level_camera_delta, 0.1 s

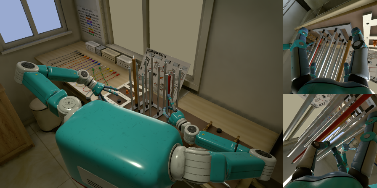R 118 730 823, -43 2 90, -90 4 -43, 5, tips 0 -8 122, 97 0 108, 0 10 123, -96 0 109. L -211 755 957, 74 66 -14, -56 72 41, 126, tips 0 73 123, 73 0 123, 0 -73 123, -73 0 123. Base. Camera 946, -2 61 80, 100 3 0

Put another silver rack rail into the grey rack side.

R499510502500505505495t500525480i495500504m500463467r506500505 L500500500t500500500i499500500m500500500r501500500 B500500500
